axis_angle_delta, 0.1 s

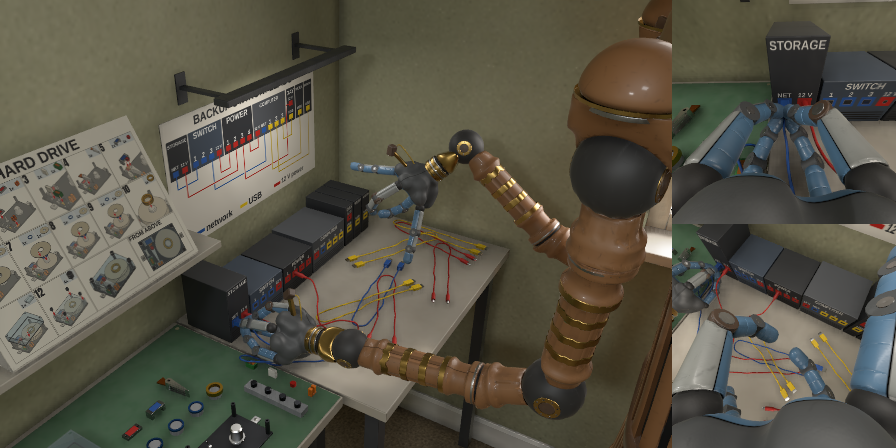R 663 -154 223, 66 35 -67, -9 -84 -53, 29, tips 0 -24 163, 145 0 159, 0 24 163, -146 0 157. L 799 206 57, 98 0 -19, 13 -72 68, 1, tips 0 10 177, 11 -1 178, 0 -11 178, -12 -1 179. Base. Camera -10 1139 1011, 45 -74 -49, -85 -52 0

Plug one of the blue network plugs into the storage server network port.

right position: 0.0 0.0 0.0; gripper: 2.9; index: 0.3 0.0 -0.3; middle: 0.0 0.0 0.0; ring: 0.0 0.0 0.0
left position: 0.0 0.0 0.0; rotation: 0.15 0.78 -0.61 0.1; gripper: 0.0; thumb: 0.0 0.4 0.0; index: 0.1 0.1 -0.1; middle: 0.0 0.0 -0.2; ring: 0.1 0.1 -0.3
base: 0.0 0.0 0.0
